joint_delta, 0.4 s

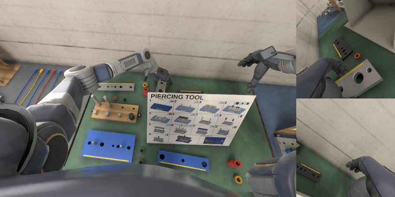R joints 70 64 -54 120 59 -101 27, 432 -301 325, 0 0 -100, 100 0 0, 96, tips 15 -12 123, 21 106 124, 4 106 125, -13 107 122, -28 104 102. L joints 11 61 -84 43 103 -57 -75, 545 -12 34, 0 0 -100, 4 100 0, 50, tips 15 -15 124, 24 -79 125, 7 -80 126, -10 -43 56, -22 -42 51. Torso joints 711. Base. Head 8 62. Camera 100 7 693, 46 7 -88, 14 -99 0

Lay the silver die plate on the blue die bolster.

R502496497503497501499500 L560548484603501451543485t502467492i498516497m499517496r500500500l500500500 T502 B500500500
